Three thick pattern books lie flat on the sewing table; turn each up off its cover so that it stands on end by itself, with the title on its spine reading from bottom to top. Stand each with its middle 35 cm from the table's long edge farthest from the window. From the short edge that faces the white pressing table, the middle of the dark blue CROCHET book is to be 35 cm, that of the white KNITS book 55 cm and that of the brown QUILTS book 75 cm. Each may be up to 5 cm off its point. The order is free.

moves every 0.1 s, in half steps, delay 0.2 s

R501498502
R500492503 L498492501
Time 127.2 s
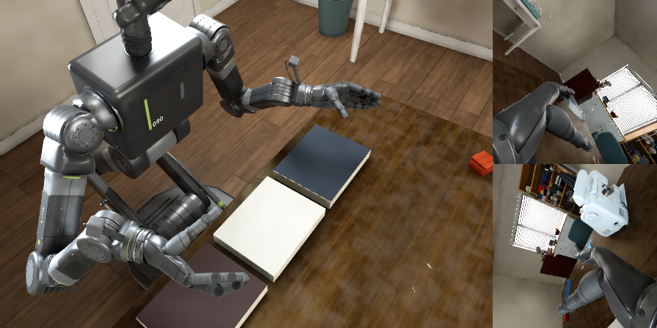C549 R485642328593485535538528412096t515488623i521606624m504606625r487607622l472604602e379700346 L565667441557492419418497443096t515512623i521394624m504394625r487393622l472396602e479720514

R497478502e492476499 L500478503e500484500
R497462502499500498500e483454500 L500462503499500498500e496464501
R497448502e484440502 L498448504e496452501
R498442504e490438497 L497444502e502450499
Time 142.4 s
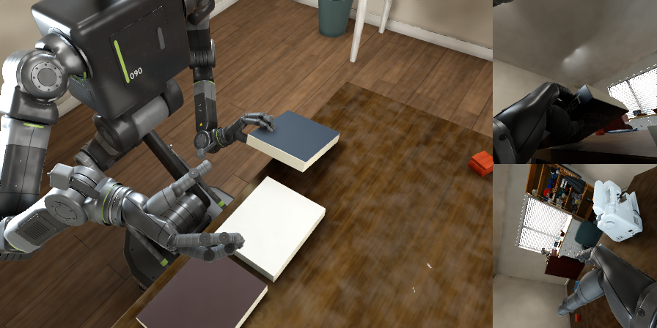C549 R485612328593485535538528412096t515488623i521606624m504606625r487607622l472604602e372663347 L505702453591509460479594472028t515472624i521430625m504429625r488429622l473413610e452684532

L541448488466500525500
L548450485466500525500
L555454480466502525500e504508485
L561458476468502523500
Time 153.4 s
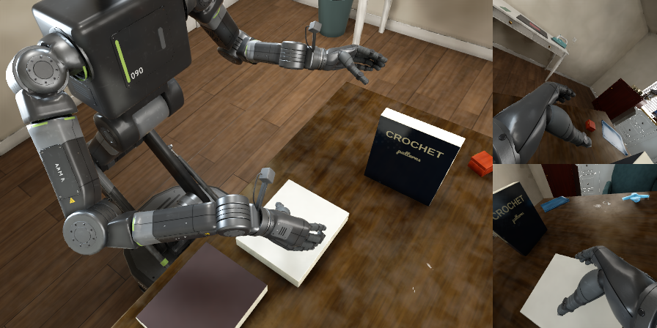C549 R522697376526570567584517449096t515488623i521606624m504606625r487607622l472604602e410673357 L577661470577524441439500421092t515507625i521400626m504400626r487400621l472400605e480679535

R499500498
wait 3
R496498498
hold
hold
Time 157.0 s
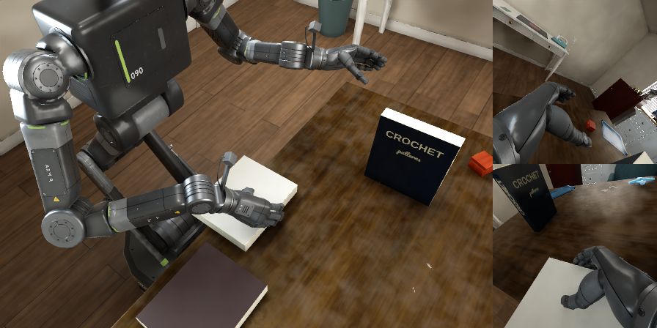C549 R502709398527570567584517449073t515503624i521591625m504591625r488591621l472592608e390682368 L577661470577524441439500421092t515507625i521400626m504400626r487400621l472400605e480679535

R470430507473508473500t502529498i500486500m500492499r500496500l500496501
R451436511467510465500t503543490i499478497m500487498r500494500l500499501
R430450519465510461500t499492500i500502499m500498500r500497500e396506550
R416464521461510459500
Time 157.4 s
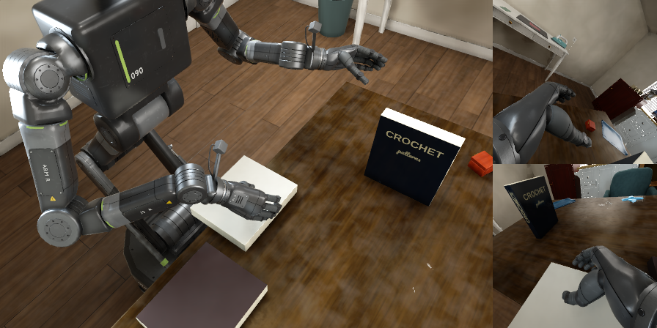C549 R499701399536573558584502445055t516516625i521583626m504588625r488589621l472588609e385683369 L577661470577524441439500421092t515507625i521400626m504400626r487400621l472400605e480679535

R413478523462510458500
R412488524464510460500t500489500
R413498523462510461500
R418506522461510459500
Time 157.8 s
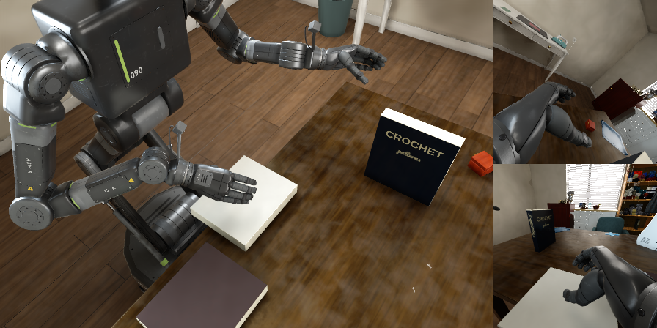C549 R484692402560572535575465444059t515511625i521584625m504585625r488586621l472588609e361684384 L577661470577524441439500421092t515507625i521400626m504400626r487400621l472400605e480679535

R420516523462508461500
R425526522464508464500e476428717
R425534519463508465500e507438670
R430538516463510462500e519462605
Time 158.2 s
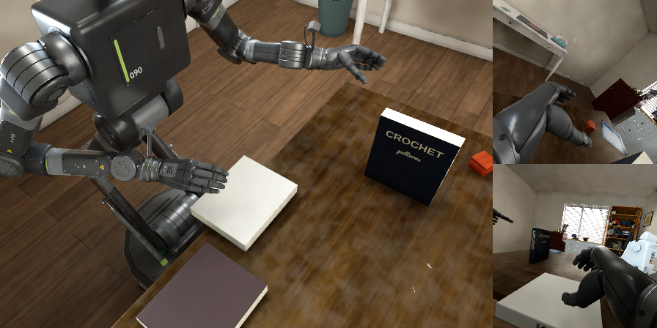C549 R468692406580558513557432453062t515508624i521585625m504586625r488586621l472588610e340674420 L577661470577524441439500421092t515507625i521400626m504400626r487400621l472400605e480679535

R438546513464510460500e524494544
R449556507462512458500e529524499
R468572503464512460500e545556463
R487586499462512461500e563578437
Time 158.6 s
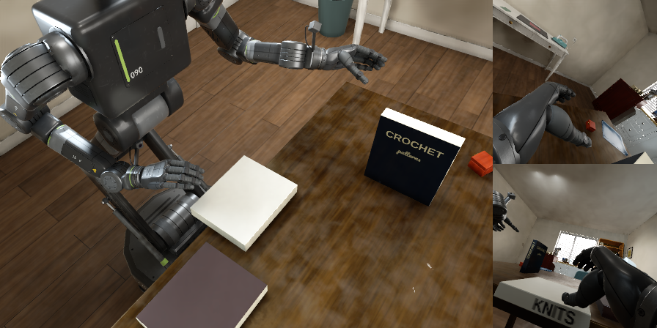C549 R454698409593537495534410471062t515508624i521585625m504586625r488586621l472588610e342666444 L577661470577524441439500421092t515507625i521400626m504400626r487400621l472400605e480679534

R504578492468510466500e569576428
R514558485476508473500e567562432
R514532485485504486500e542534455
hold
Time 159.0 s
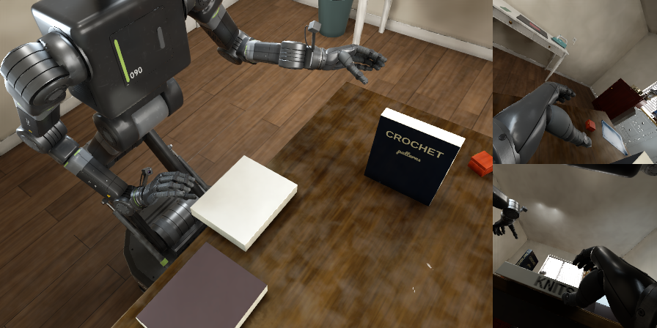C549 R451712410598507482506400494062t515508624i521585625m504586625r488586621l472588610e353679434 L577661470577524441439500421092t515507625i521400626m504400626r487400621l472400605e480679534

hold
hold
hold
hold
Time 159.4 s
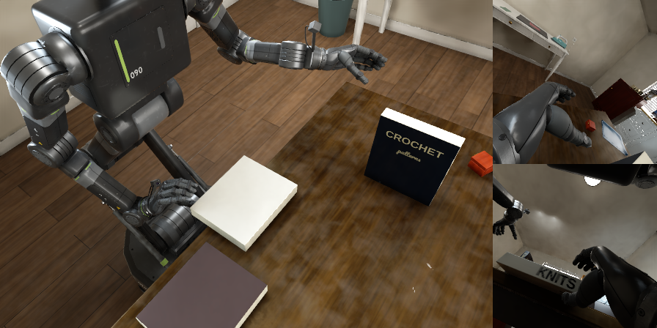C549 R452716408598500480500400501062t515508624i521585625m504586625r488586621l472588610e359683429 L577661470577524441439500421092t515507625i521400626m504400626r487400621l472400605e480679535

hold
R500500497
R502500496 L500498497
hold
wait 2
